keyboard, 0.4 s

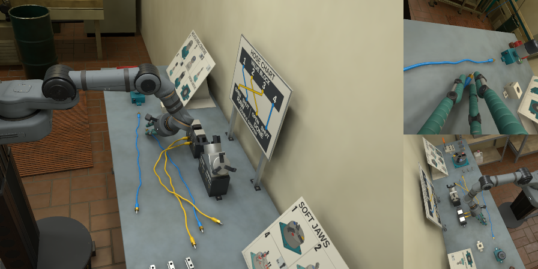R -137 997 1217, -50 66 56, -45 -75 49, 26. Base. Camera 1025, 7 63 77, 99 -11 0

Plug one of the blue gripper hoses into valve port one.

> f8 x5
